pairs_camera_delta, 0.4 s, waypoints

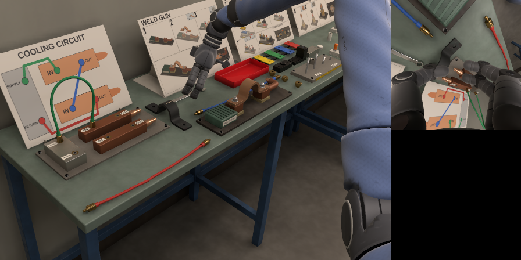R -25 -122 1487, -41 85 33, 1 36 -93, 27, tips 0 -26 159, 15 24 160, -15 24 159. Base. Camera 856, 5 -83 -56

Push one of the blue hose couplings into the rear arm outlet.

position x=+27 y=+9 z=+41 rotation rx=-15.0 ry=+27.6 rz=-2.1 grip=-1 thumb thumb_x=+0 thumb_y=-1 thumb_z=+0 index index_x=+0 index_y=+1 index_z=+0 middle middle_x=+0 middle_y=+0 middle_z=+0 | base forward=+0 left=+0 turn_left=+0.0
